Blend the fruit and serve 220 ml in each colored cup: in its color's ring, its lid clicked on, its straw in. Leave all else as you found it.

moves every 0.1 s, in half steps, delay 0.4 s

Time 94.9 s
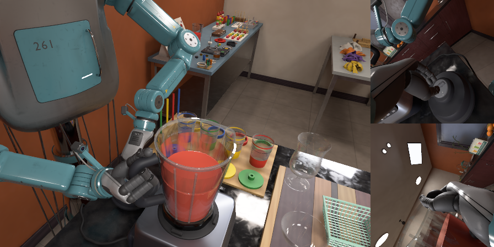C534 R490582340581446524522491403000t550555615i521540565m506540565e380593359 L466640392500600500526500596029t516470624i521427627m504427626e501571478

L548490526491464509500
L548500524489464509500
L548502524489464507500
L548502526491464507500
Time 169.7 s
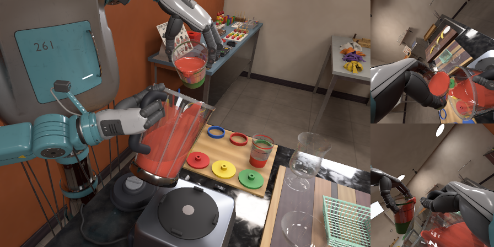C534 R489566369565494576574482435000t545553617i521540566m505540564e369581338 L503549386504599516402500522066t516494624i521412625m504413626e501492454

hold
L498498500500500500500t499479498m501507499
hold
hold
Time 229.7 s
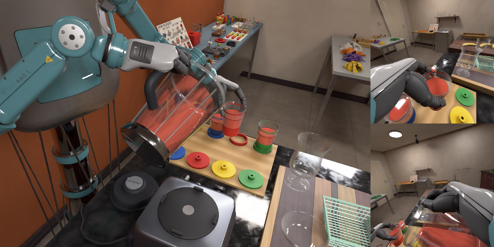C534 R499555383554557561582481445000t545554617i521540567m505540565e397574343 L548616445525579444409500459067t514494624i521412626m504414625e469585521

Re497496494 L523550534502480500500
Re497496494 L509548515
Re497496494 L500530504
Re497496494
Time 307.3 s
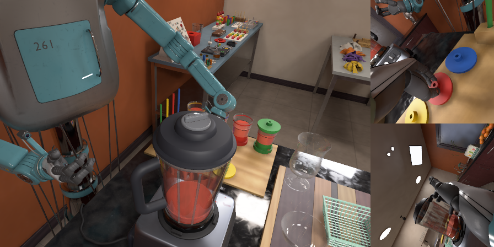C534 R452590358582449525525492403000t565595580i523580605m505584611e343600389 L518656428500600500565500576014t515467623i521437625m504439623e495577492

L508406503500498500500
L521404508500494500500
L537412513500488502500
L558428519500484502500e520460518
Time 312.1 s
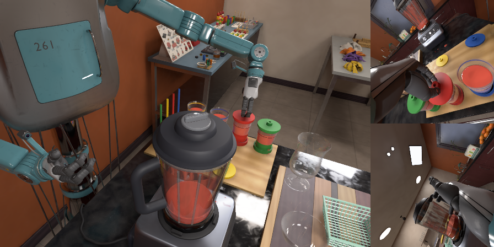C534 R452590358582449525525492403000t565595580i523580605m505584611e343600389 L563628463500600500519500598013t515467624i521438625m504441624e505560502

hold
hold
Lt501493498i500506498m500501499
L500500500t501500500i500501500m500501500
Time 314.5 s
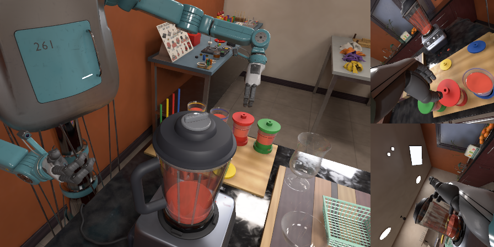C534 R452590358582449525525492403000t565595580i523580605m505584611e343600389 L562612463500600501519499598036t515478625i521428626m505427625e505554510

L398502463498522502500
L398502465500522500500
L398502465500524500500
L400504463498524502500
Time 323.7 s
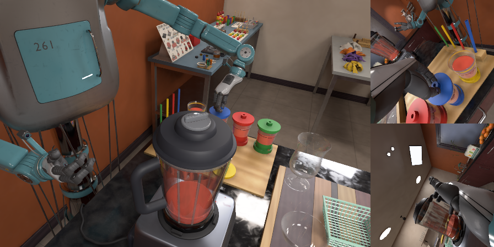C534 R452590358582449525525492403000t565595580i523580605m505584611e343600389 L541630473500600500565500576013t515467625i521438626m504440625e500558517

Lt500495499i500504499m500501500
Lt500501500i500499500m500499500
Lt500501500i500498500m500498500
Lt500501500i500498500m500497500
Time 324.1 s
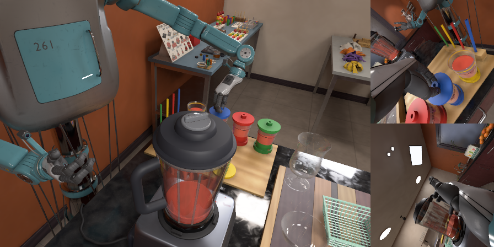C534 R452590358582449525525492403000t565595580i523580605m505584611e343600389 L540630473500600500565500576013t515467625i521438626m504440625e500558517

Lt500502500i500497500m500497500
Lt500506500i499494500m500494500
Lt500510499i500491499m500493500
Lt499510499i500491499
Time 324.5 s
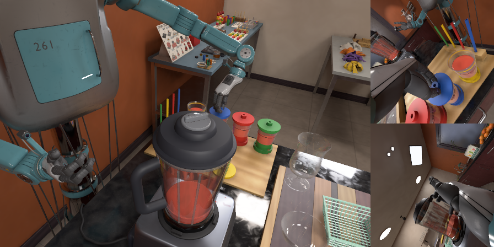C534 R452590358582449525525492403000t565595580i523580605m505584611e343600389 L540630473500600500565500576016t515469625i521437626m504439625e500558517

Lt499508500i501493500
Lt499505500
Lt500502500m500499500
Lt500497500i500499500
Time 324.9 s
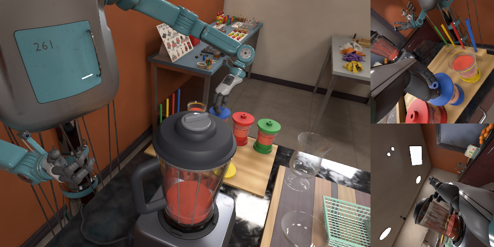C534 R452590358582449525525492403000t565595580i523580605m505584611e343600389 L540630473500600500565500576025t516473624i520432625m504433625e500558517

Lt501490499i500504500m500502500
Lt501482497i500510499m500505499
L500498500t502478494i499514497m500507498
L500474502t500506501i500501500m500498500
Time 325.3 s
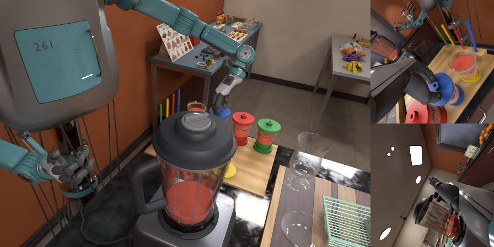C534 R452590358582449525525492403000t565595580i523580605m505584611e343600389 L540630473500600500565500576037t515480624i521426625m504430625e500558517

L500448500t499513502m500495501
L500446500t499515503i500495501
Lt500506501i500498501m500498501
L500496500t500501500
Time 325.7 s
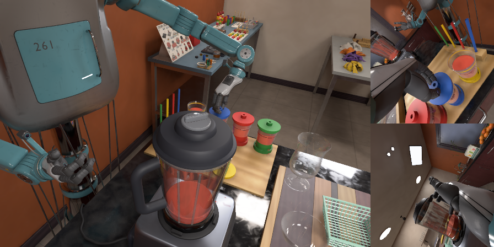C534 R452590358582449525525492403000t565595580i523580605m505584611e343600389 L540630473500600500565500576017t516466622i521434624m504434624e500558517

L502500500t500498500
B500500506
B499500521
B499500538
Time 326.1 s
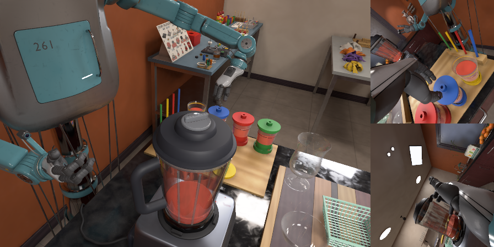C534 R452590358582449525525492403000t565595580i523580605m505584611e343600389 L540621473500600500565500576034t515479624i521429625m504430625e500554520

B499500548
B499500548
B499500536
B500500518
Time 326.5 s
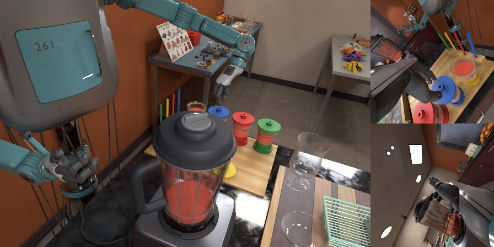C534 R454590360582449528527492404000t565595580i523580605m505584611e344600388 L539621477500600500563500578032t515477624i521430626m504430625e497554523

hold
hold
hold
hold
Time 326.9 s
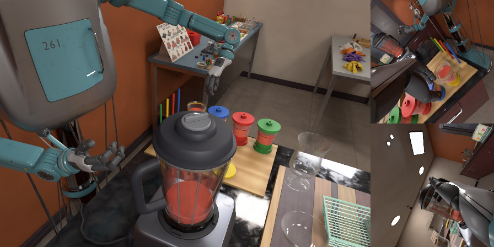C534 R464590369577449539541492409000t565595580i523580605m505584611e352600381 L532621497500600500551500586032t515477624i521430626m504430625e484554537

L503500468500490500500t500501500i500499500m500498500
L506500431500480500500t500502500i500498500
L510500409500476500500
L511498401500472500500
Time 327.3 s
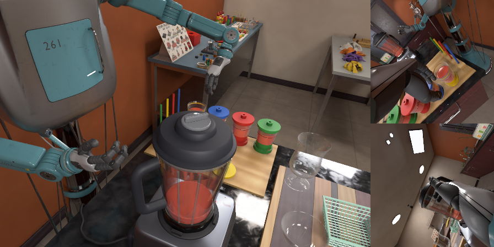C534 R465590369577449539541492409000t565595580i523580605m505584611e352600381 L533621497500600500551500586032t515477624i521430626m504430625e484554537

L511500397500470500500
L511500397500472500500
L511498397498472498500
L509498397498470498500
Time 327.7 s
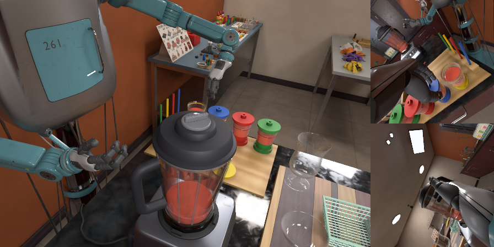C534 R465590369577449539541492409000t565595580i523580605m505584611e352600381 L534621485500600500541500591035t515478624i521428626m504428625e485557534

L509500397500470500500
L511500397500470500500
L511500397498470500500
L509502397498472500500e517512440
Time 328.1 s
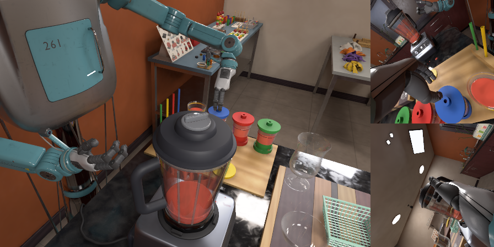C534 R465590369577449539541492409000t565595580i523580605m505584611e352600381 L536621460500600500517500598036t515479624i521428626m504428625e489563524

L509512401500472498500
L510528407500472498500
L507556425498478500500
L504578449498486500500
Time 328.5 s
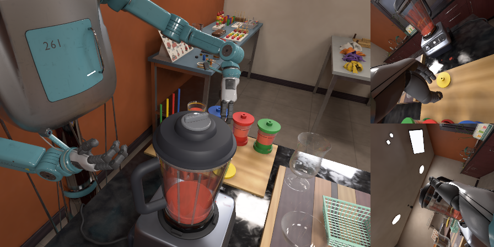C534 R465590369577449539541492409000t565595580i523580605m505584611e352600381 L539621437499600500495500600036t515479624i521428626m504428625e493567511

L502580478
L500568496500498498500
L500540502
hold
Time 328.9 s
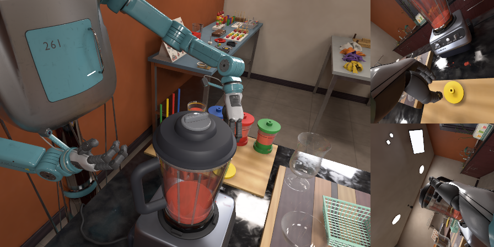C534 R465590369577449539541492409000t565595580i523580605m505584611e352600381 L540630419499600500478500597036t515479624i521428626m504428625e493572496

hold
hold
hold
L500524500
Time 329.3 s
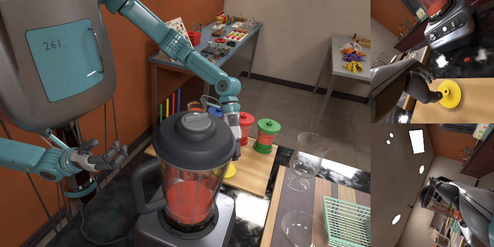C534 R465590369577449539541492409000t565595580i523580605m505584611e352600381 L541641417500600499476500597036t515479624i521428626m504428625e491575492

L500546500
L498556500
L500554502
L500546502
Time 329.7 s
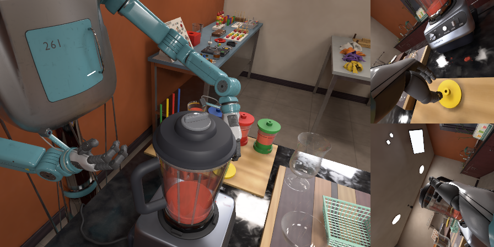C534 R465590369577449539541492409000t565595580i523580605m505584611e352600381 L541641417500600499476501597036t515479624i521428626m504428625e491575492

L500532500
L500516500
L500506500
hold
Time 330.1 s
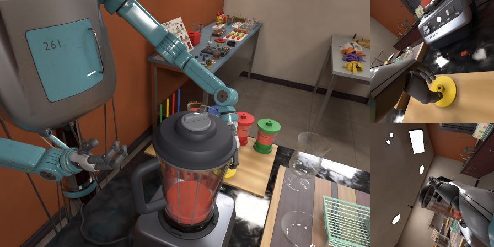C534 R465590369577449539541492409000t565595580i523580605m505584611e352600381 L541652417500600499476501597036t515479624i521428626m504428625e488578486

hold
Lt500495500i500506500m500505500
Lt500489500i500512500m500511500
Lt500488500i500513500m500512500
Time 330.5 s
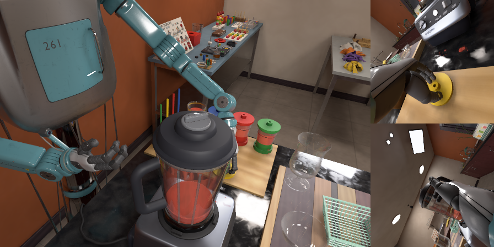C534 R465590369577449539541492409000t565595580i523580605m505584611e352600381 L541656417500600499476501597036t515479624i521428626m504428625e487578482

Lt500488500i500507500m500508500
L500502500t500496500i500504499m500506500
Lt501496498i500506498m500501499
Lt501490496i499511496m500503498
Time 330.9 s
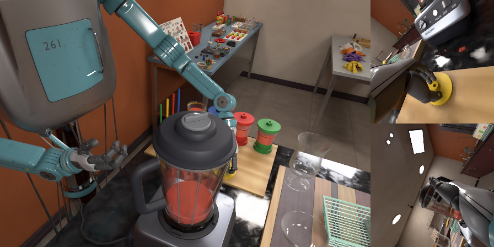C534 R465590369577449539541492409000t565595580i523580605m505584611e352600381 L541656417500600499476501597023t515473625i521435626m504435626e487578482

Lt502483494i499514495m500504497
hold
hold
L500464500
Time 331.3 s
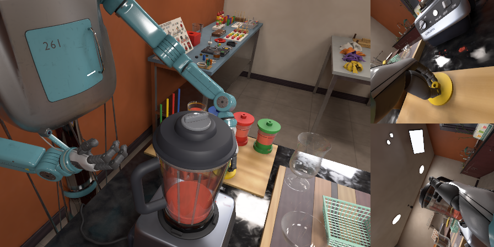C534 R465590369577449539541492409000t565595580i523580605m505584611e352600381 L541656417500600500476501597016t515470625i521438626m504440625e487578482

L500428500
L499404506500502500500
L495396512500504502500
L489398529500512502500e522464566
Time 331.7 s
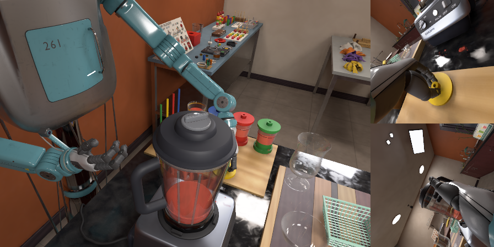C534 R465590369577449539541492409000t565595580i523580605m505584611e352600381 L541656417500600499476501597014t515469624i521439626m504441624e487578482

L480408546500522500500
L470430565500530500500
L465452577500536502500
L461474584500540502500
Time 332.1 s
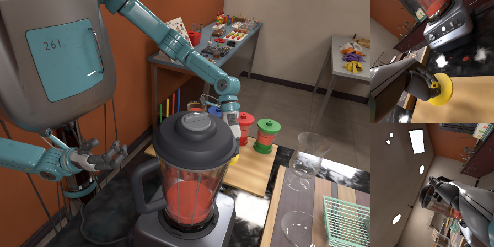C534 R465590369577449539541492409000t565595580i523580605m505584611e352600381 L540638419500600500477500597014t515469624i521439626m504441624e491574495

L463488584498540502500
L463498584498538502500
L463502584500538502500
L463502584500538500500
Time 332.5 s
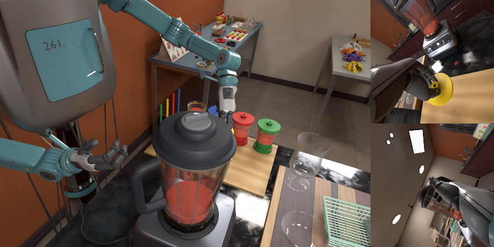C534 R465590369577449539541492409000t565595580i523580605m505584611e352600381 L534622432501600500497500600014t515469624i521439626m504441624e492567511

L463500582500538500500
L466500573500534502500
L473500561500528502500
L485500535500518502500
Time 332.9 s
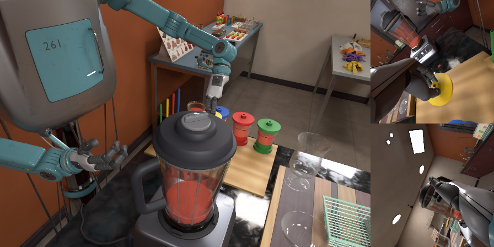C534 R465590369577449539541492409000t565595580i523580605m505584611e352600381 L526621450500600500526500597014t515469624i521439626m504441624e488563524

hold
L500502500502500500500
hold
hold
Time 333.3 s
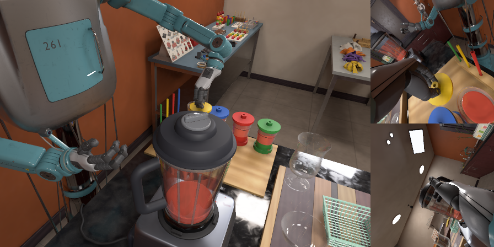C534 R465590369577449539541492409000t565595580i523580605m505584611e352600381 L519621465500600499549501587014t515469624i521439626m504441624e485558534

L499502530
L497506560
L497512575
L496518573t502483495i499514496m501502500
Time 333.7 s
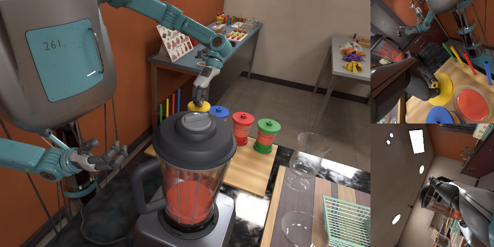C534 R465590369577449539541492409000t565595580i523580605m505584611e352600381 L518621467500600500551500586014t515469624i521439626m504441624e485558534

L498528548
L500534522
L500530504
L500522500
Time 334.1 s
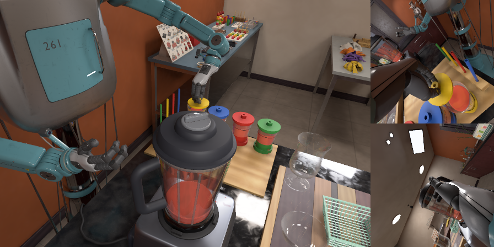C534 R465590369577449539541492409000t565595580i523580605m505584611e352600381 L518622477500600500551500586014t515469624i521439626m504441624e482554540

L500516500
L500516500
L500522500e503506494
L500528502
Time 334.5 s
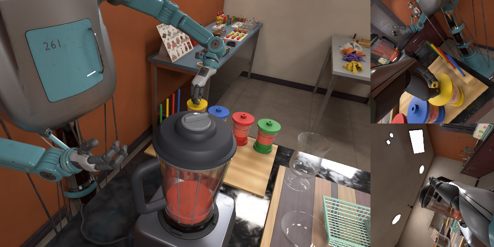C534 R465590369577449539541492409000t565595580i523580605m505584611e352600381 L517628484500600500551500586014t515468624i521439626m504440625e480555541

L500530504i500513495m500504498
hold
hold
hold
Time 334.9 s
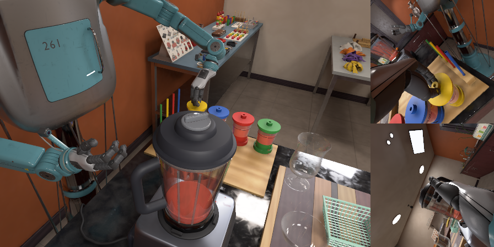C534 R464590369577449539541492409000t565595580i523580605m505584611e352600381 L517630484500600499551501586014t515469624i521440626m504441625e480556540

hold
L498512504
L498496504
L498488502
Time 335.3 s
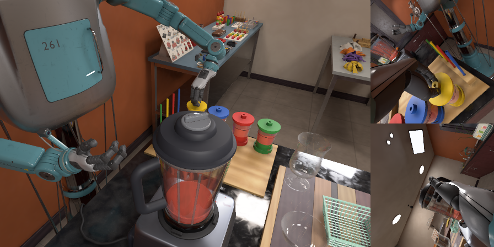C534 R464590369577449539541492409000t565595580i523580605m505584611e352600381 L518630484500600499551501586013t515469624i522439626m504442624e481555540

L498482500
hold
hold
hold
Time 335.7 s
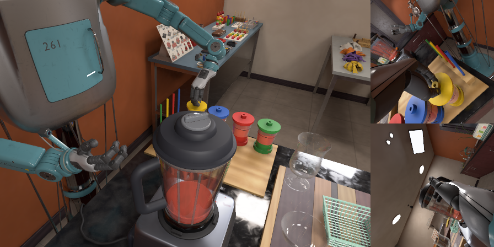C534 R465590369577449539541492409000t565595580i523580605m505584611e352600381 L518630484500600500551500586013t515469624i522439626m504441624e480555540

hold
hold
hold
L500508500
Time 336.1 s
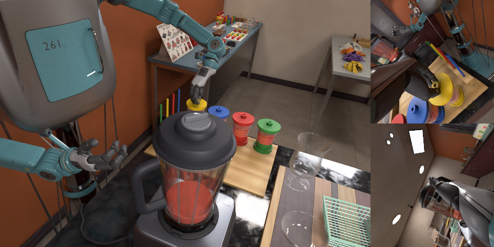C534 R464590369577449539541492409000t565595580i523580605m505584611e352600381 L517628484500600500551500586013t515468624i522439626m504441625e480553541

L500516500
L500512500
hold
hold
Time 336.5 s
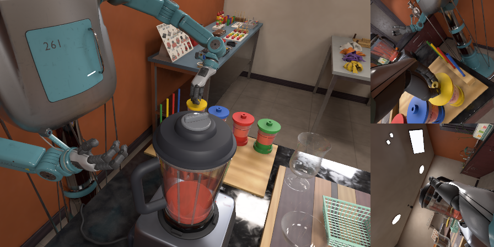C534 R465590369577449539541492409000t565595580i523580605m505584611e352600381 L517628484500600500551500586013t515468624i522439626m504441625e480554541

Lt502492498i499507498m500502499
Lt501500500i500500501m500501500
Lt500501500i500499500m500499500
Lt500501500i500498500m500498500
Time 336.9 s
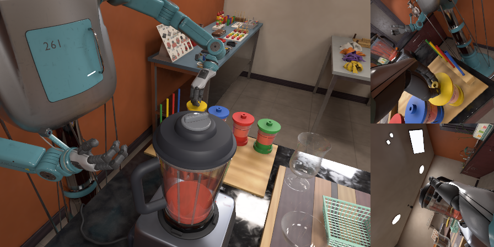C534 R465590369577449539541492409000t565595580i523580605m505584611e352600381 L517630484500600500551500586013t515468624i522440626m504441625e480555541

Lt500501500i500497500m500497500
Lt500502500i500497500m500497500
L500502500t500508499i500490499m500491500
Lt500507500i499489499
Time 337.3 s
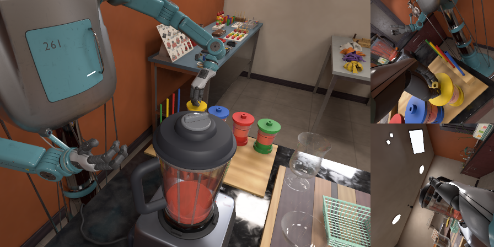C534 R465590369577449539541492409000t565595580i523580605m505584611e352600381 L517630484500600500551500586016t515470625i522439626m504441625e480555541

Lt500506500i499490499
Lt501504500i499496500
Li500501500
Li500503500
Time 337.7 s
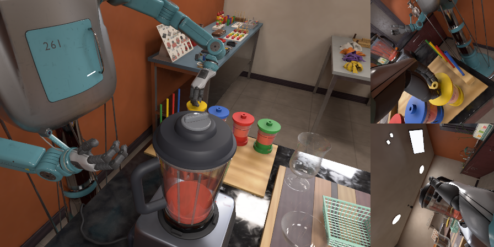C534 R465590369577449539541492409000t565595580i523580605m505584611e352600381 L517630484500600500551500586022t515473624i522435626m504436625e480555541

Li500503500
Li500499500
Lt500493499i500502500m500502500
L500486500t501486498i500506499m500504499
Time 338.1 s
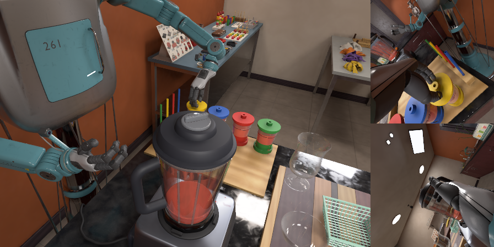C534 R465590369577449539541492409000t565595580i523580605m505584611e352600381 L517630484500600500551500586035t515478624i521427625m504430625e480555541

L500460500t501481496i499510498m500505499
L500444500t501487497
L500444500t499509502i500496501m500496501
L500460500
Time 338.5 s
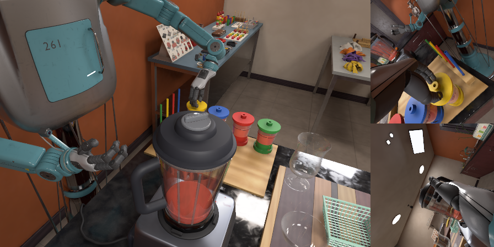C534 R465590369577449539541492409000t565595580i523580605m505584611e352600381 L517630484500600500551500586034t515478624i521428625m504431625e480555541

L500482500t499513503
hold
hold
Lt500502500i500498501
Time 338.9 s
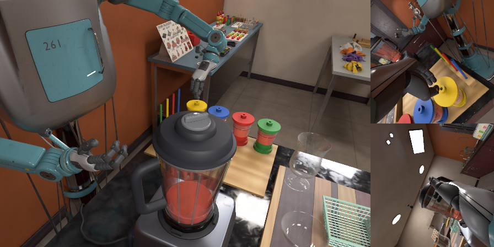C534 R465590369577449539541492409000t565595580i523580605m505584611e352600381 L517620484500600500551500586013t516464621i520436623m504434624e480549543

Lt500508501i499490502m500508495
Lt500520502i497479502m501521480
Lt500526501i495473500m502524463
Lt500526498i495476497m501516461
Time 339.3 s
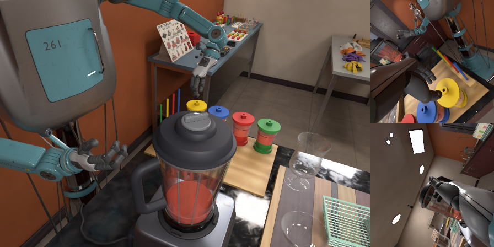C534 R465590369577449539541492409000t565595580i523580605m505584611e352600381 L517618484500600500551500586031t515476624i521430625m504430625e480548544

Lt500518496i497484496m501506471
Lt500510497m501502486
Lm500501494
Lm500500497
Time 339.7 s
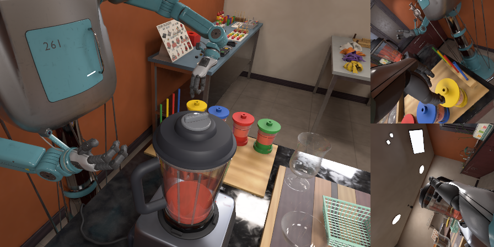C534 R465590369577449539541492409000t565595580i523580605m505584611e352600381 L517618484500600500551500586049t515494626i518410627m505450605e480548544

Lm500500498
hold
hold
L476492482500504500500t500489502i500511502
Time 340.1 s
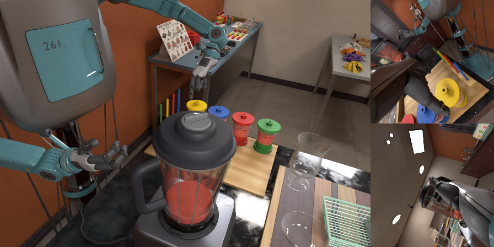C534 R465590369577449539541492409000t565595580i523580605m505584611e352600381 L517618484500600500551500586071t515511623i515394624m506456576e480548544

L450486462500506500500t500484502i500517502
L435482450500508500500t500484501i500517501
L429480442500510500500t500488500i500512500
L424478440500512500500t500489500i500512500
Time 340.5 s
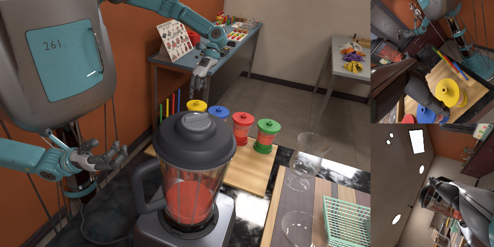C534 R465590369577449539541492409000t565595580i523580605m505584611e352600381 L517618484500600500551500586072t515512623i515394623m506456574e480548544

L424478440498512502500t500487500i500513500
L424478440498510502500t500487500i500512500
L427480442500510500500t500490500i500512500
L439482451500510500500t500491500i500505500
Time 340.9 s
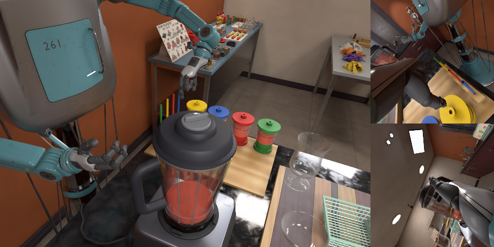C534 R465590369577449539541492409000t565595580i523580605m505584611e352600381 L505614474501600500556499583045t515495624i515413625m506456574e479546545

L454486462t500493500i500505500
L474492480498504502500t501494498i501509498m500500499
Lt500499500i499502500m500500501
L500500500500500500500t500495499i500505499m500499500
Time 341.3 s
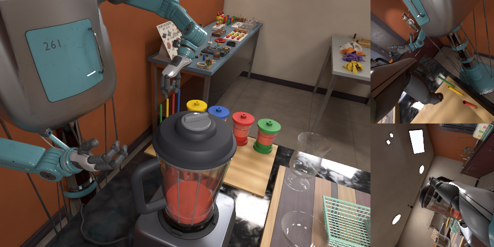C534 R465590369577449539541492409000t565595580i523580605m505584611e352600381 L488610461500600500563499578024t515481625i515428625m506457574e481550543

Lt501486497i501511497m500500497
Lt500499500i500501500m499500500
Lt500504501i499495501m500500501
hold
